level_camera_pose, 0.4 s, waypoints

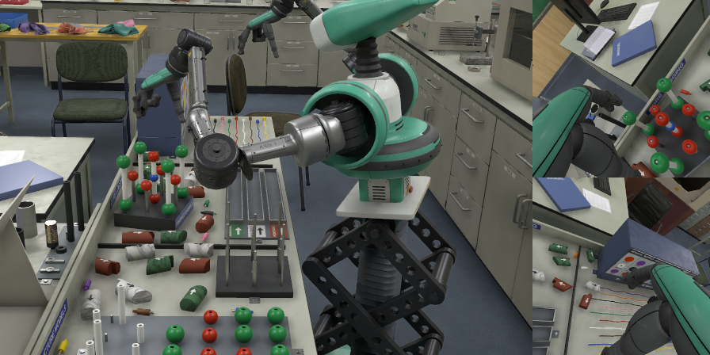R -12 367 2056, 0 100 0, -93 0 37, 96, tips 15 -12 123, 24 105 124, 6 106 125, -10 40 66, -21 39 60. L -252 455 1617, 0 100 0, 93 0 -37, 96, tips 15 12 123, 24 -105 124, 6 -106 125, -10 -40 66, -22 -39 60. Base. Camera 1562, 1 36 93, 100 -3 0
R497592764500600500407500537096t500500500i500500500m500500500r500500500l500500500 L437614654500600500593500463096t500500500i500500500m500500500r500500500l500500500 B500500500

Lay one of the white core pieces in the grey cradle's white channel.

R495595765500600500409500543096t500504501i500493501m500496500l499500501 L437616653500600500596500470096t500496501i500507501m500504500l501500500
